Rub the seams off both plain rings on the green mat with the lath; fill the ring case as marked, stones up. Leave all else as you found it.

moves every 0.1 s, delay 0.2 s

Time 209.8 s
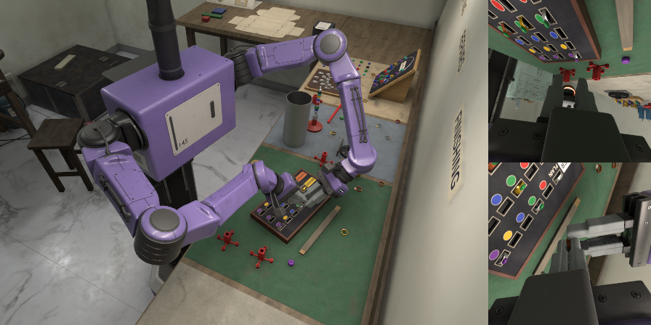C545 R546698411569570518568429518006e459633338 L548701412432571483525500403019e564604478

hold
L501499500500500500518
hold
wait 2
R498497499 L503500501
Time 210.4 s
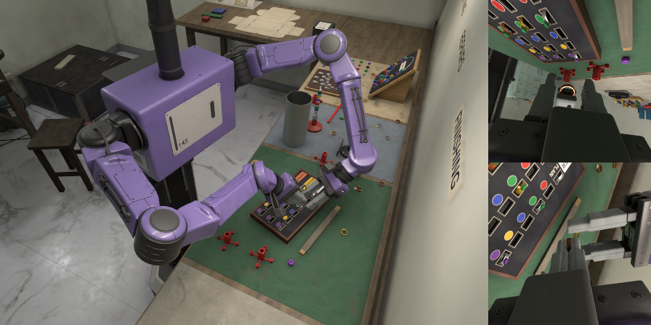C545 R546698411568571518568429518006e459633338 L548701412432571483525500403037e564604478

R494493498 L508500503
R491491498500501501500 L515501505499501499500
R489492499501502503500 L521502508497503497500
R488497502503505507500 L530504513492509491500
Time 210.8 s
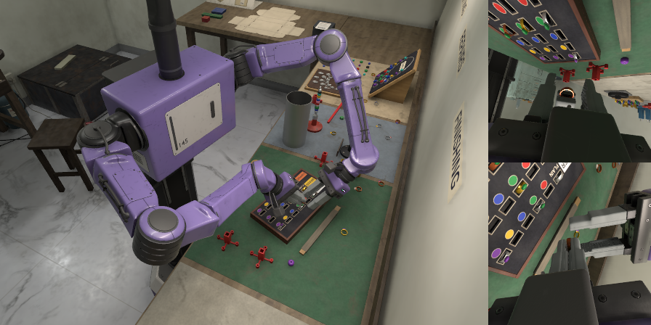C545 R544697411568571518568429518006e458632338 L550701412432571483525500403037e564604478

R487503506506510512500 L542506520487516484500
R485508509508515517500 L554509528483524478500
R483512512509519522500 L565511534480531473500
R481513513509521524500e518496515 L572512537480536470500e503506528
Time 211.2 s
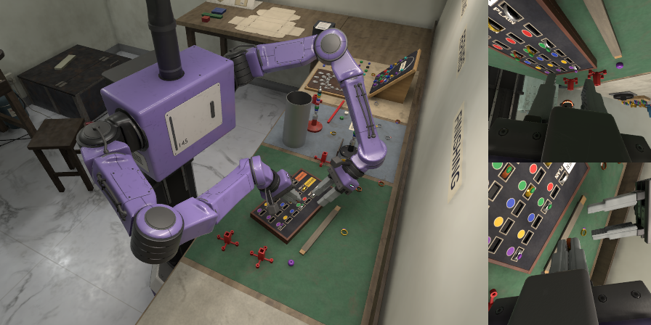C545 R540696411563576516575435510006e458630337 L561702417438577483513488402037e564605481

R480514514508523525500e519497516 L575512538481540468500
R479514514507524524500 L576511539484542468500
R479513514505525524500 L577511539488544468500
R479513513503526523500 L577510540491545469500
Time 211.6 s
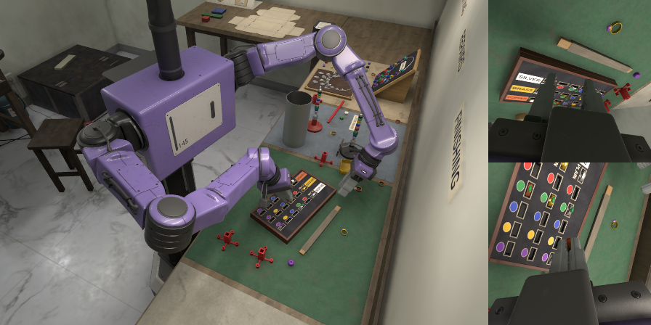C545 R534701416545589512589457483006e464628342 L584706429460590484466469411037e565606490

R479513513502527523500e522494524 L577511540494545469500
R479512513501527522500e520497524 L575510539497544470500
R480511513500526521500e519498525 L570509536500541472500
R482510511498522518500e517498524 L558509530502534477500
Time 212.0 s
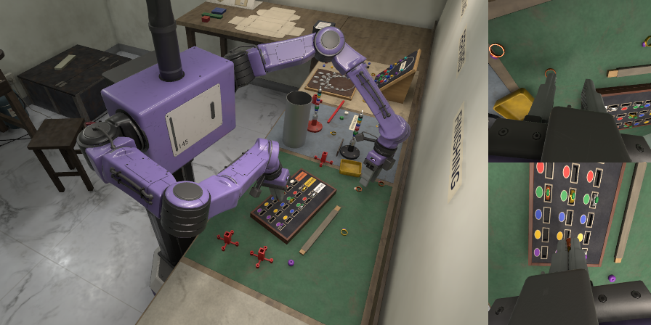C545 R528705420522597505587482455006e471626349 L610710441486598487419481445037e566610496

R486509508498517514500 L541509521503525483500
R490511505498512510500 L525513512503515490500
R495514503 L512518505501508494500
R498516501 L505520501
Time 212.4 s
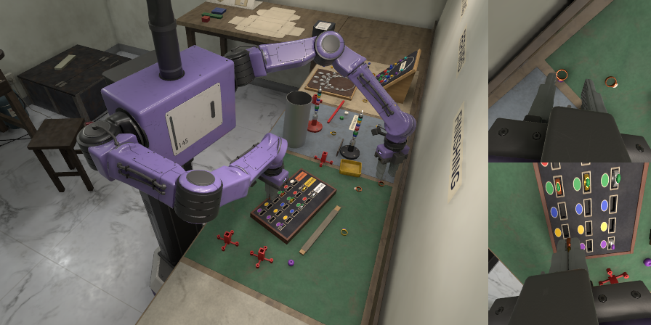C545 R522708424503600501576498435006e476625356 L628713451506599490402504479037e567615499

R499514500 L501517500500501499500
R500510500 L501510500
hold
hold
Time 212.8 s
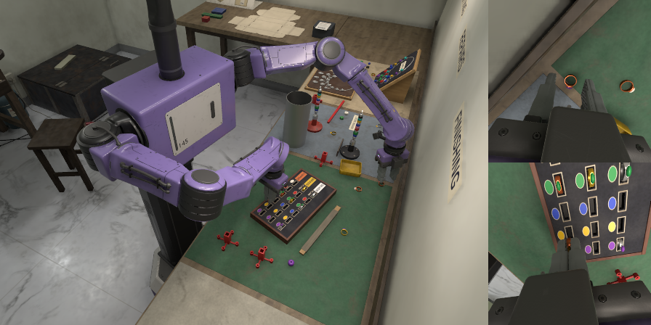C545 R521713424500600500573500432006e478627359 L630719452509599490402507483037e567618497

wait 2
L499501499500500500492
R500502500
R500506500 L498504498
R500510500e500509501 L498507498
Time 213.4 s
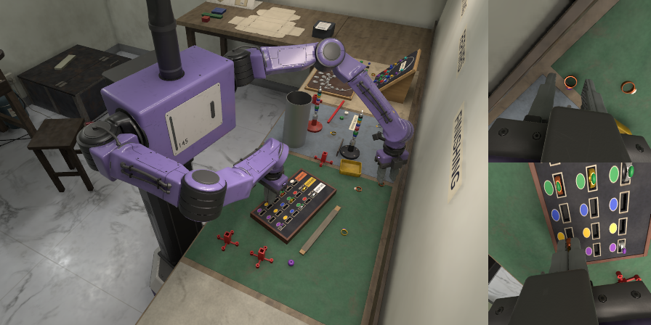C545 R521714424500600500573500432006e478628359 L630719452509599490402507483037e567619497

R500514500e500511501 L498513499501501500500
R500517500e500513502 L499517499
R500516499 L500518500
R500513500 L500516500500500500500
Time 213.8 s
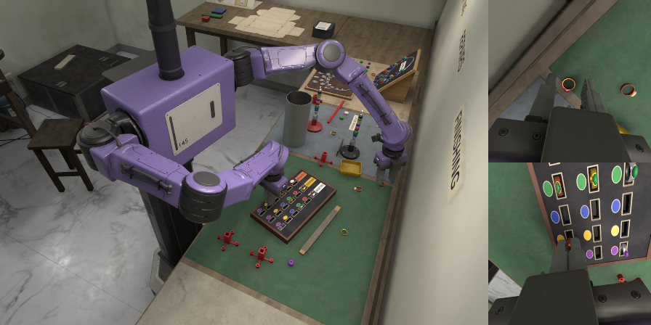C545 R521717424500600500573500432006e478630360 L629722451508599491402507483029e567620496

L500511500
R500504500
hold
hold
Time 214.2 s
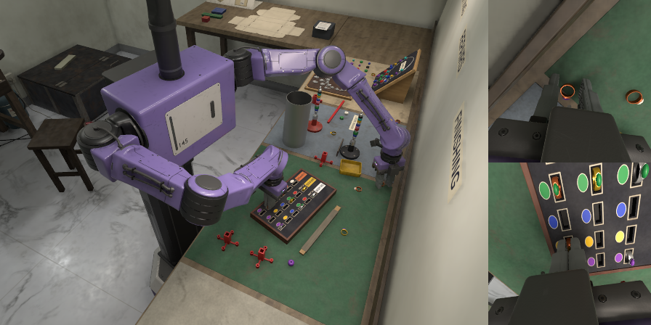C545 R521722424500600500573500432006e478633360 L629727451508599491402507484029e568624494

L500500500500500500470
hold
hold
hold
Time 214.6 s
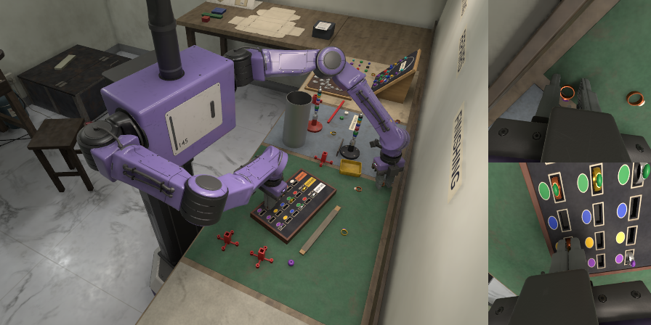C545 R521722424500600500573500432006e478633360 L629728451508599491402507484020e568624493

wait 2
R500500500500500500515 L500497500
R500499500 L500493500
R500495500 L499482500
R500488500 L498472499500499500500e498484512
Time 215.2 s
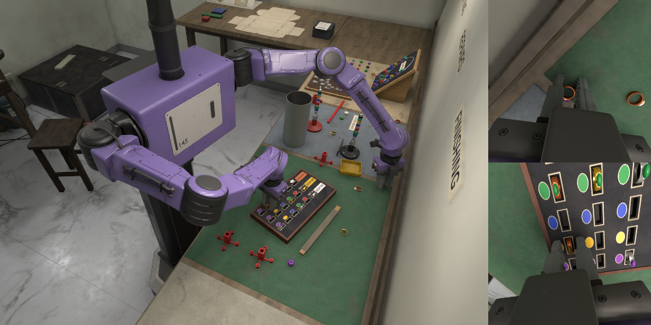C545 R521722424500600500573500432021e478633360 L630727451508599491402507484019e568624493

R500478500 L493464496499496502500
R501470499501498498500 L485463493499492505500
R504469497501493495500e493485487 L468469484498482510500
R508472493502487490500 L451477476498472516500
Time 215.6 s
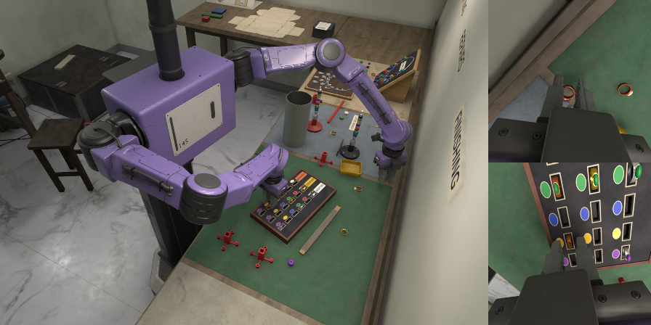C545 R522717424500600500573500432021e478631360 L628718450508599491402506481019e567619497

R514476489502479484500 L434483467500463522500
R519478485502473478500 L423486462501457526500e496478490
R522478483500468474500 L418487459504454528500e496480486
R523478482497466471500 L416488459507453529500e496483483
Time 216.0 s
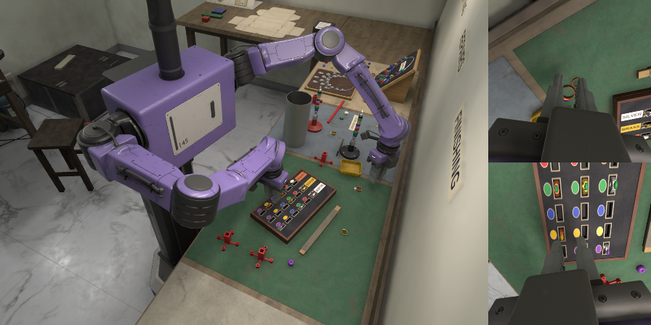C545 R525708422513599503583491445021e475627355 L612711443493599489413489452019e566611498

R523477482494466469500 L415487459510453529500e496483478
R523477482492467469500 L414487459513454530500e496486475
R523477483491470469500 L415486458516455530500e496488471
R521478484489473471500 L417487459519457530500e496491469
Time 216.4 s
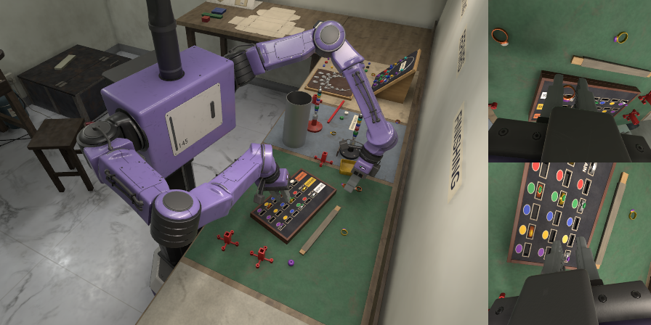C545 R532701416542590510590461480021e466627344 L585706429469594487457473414019e565604492

R518483487490478475500 L424488463519462527500e496494470
R516490491492484481500 L435489468518469524500e496497474
R515500496495491488500 L453492477513478518500
R515507500 L471495486509486512500
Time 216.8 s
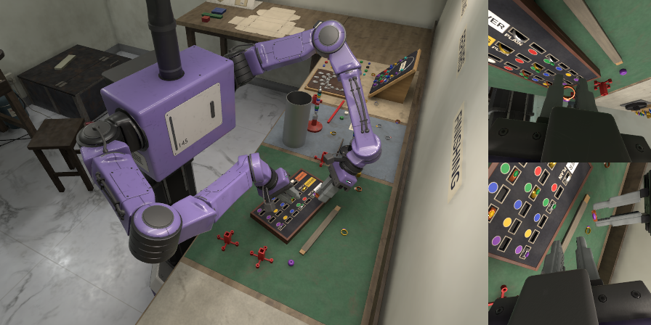C545 R539694411564575517574434511021e458628337 L559702416447584485508488401019e563600483

R514511502 L485498493
R512511503
R508507502
R504504501500500500500
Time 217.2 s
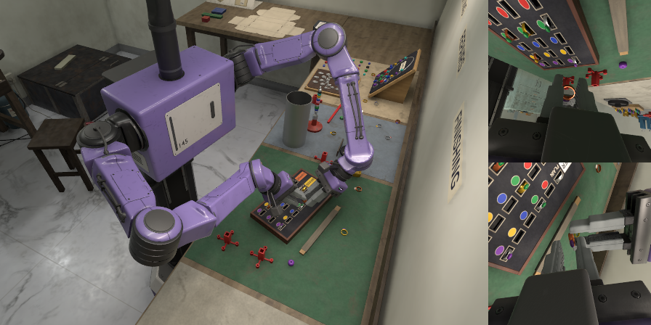C545 R544696410568571518569429517021e457631337 L549700412439578484525500403019e562600478

hold
R500500501500500500480
hold
hold
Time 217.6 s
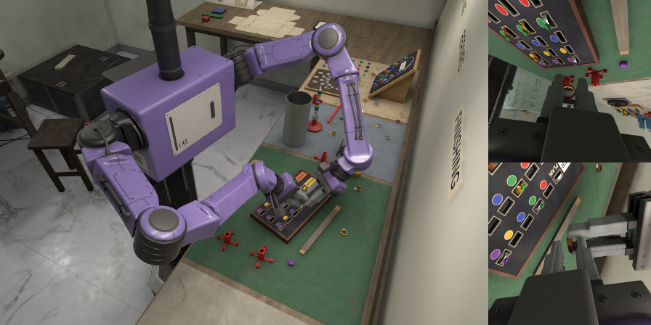C545 R545698411568571518569429517021e459632338 L548700412439578484525500403019e562600478

R499500500500500500500
hold
hold
L500500499500499500518
hold
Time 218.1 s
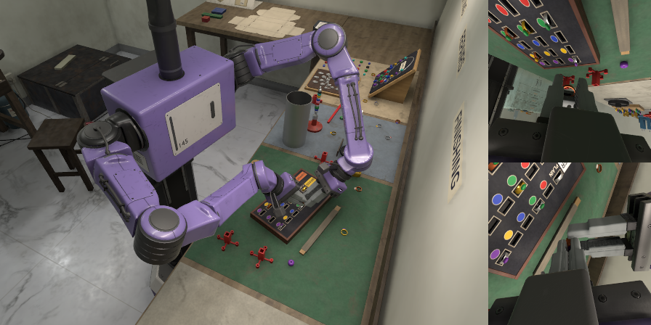C545 R545698411568571518568429518006e459632338 L548700412439578485524500403019e562600477

hold
L500500500
R498498499 L503499501
R494494498 L509499503
R490491498500501501500 L514500503499501499500
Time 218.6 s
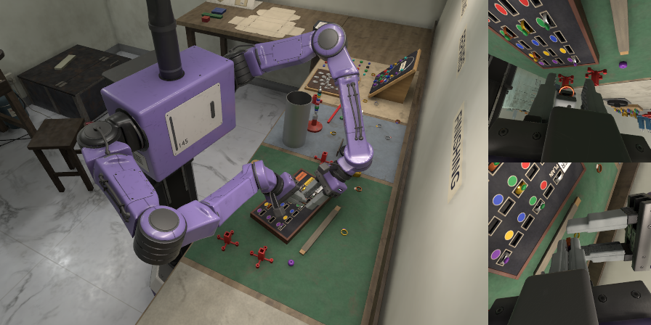C545 R545698411568571518569429518006e459632338 L548701412439577485525501403037e562600477

R488491498501502502500 L516502502497504497500
R487495500503505506500 L516504499493511493500
R486502502505508511500 L517506496488519489500
R483507504507512515500e505498504 L519508492484528484500
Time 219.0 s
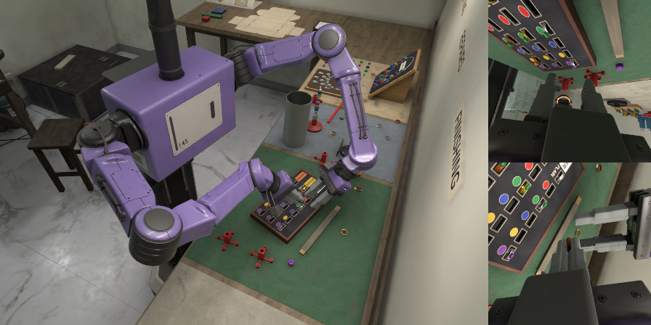C545 R542695410568572517570430516006e457631337 L553701412440578484523498403037e562600478

R481510505508515518500 L521510490482535481500
R479512505508518520500 L523510488481540478500e500505491
R478513506508520522500 L524511487482543478500e500508492
R478512506507521522500 L525510487483545478500
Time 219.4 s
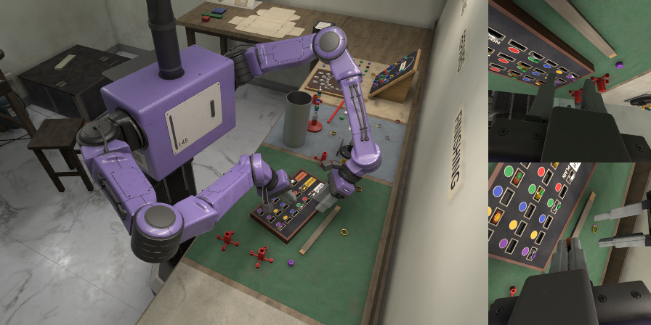C545 R537697412557581515582442500006e458629337 L559703410450586488489479403037e563602476

R478511507505521521500 L525510487486546479500
R478511506504522521500 L525511487488547480500
R477511506503522520500 L525511487490547480500
R477511505502523520500 L525510487492548481500
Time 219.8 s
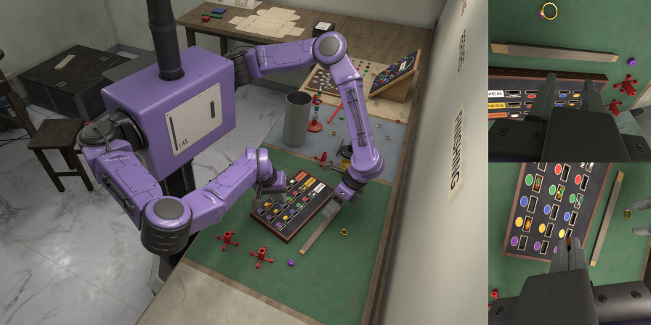C545 R529701414539591510590464476006e462628341 L567707405467594492437472428037e563604473

R477511506501523520500e515494515 L525510487494549481500e499510487
R477511506500523519500e514496515 L524509488496547482500
R478510506499522518500e514496516 L522509489499544484500
R481508505498519516500e512496514 L518509491500536487500
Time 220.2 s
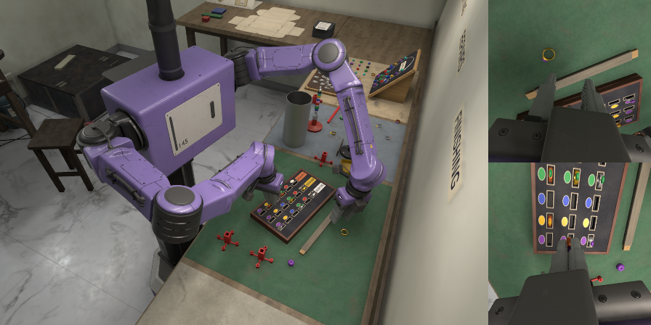C545 R522705415519598505586486451006e467625345 L576711401485599497404484475037e562607468

R485507504498515512500 L513510493501527491500
R490510502498510508500 L508514496501516494500
R495514501 L504519498
R498516501 L501519499
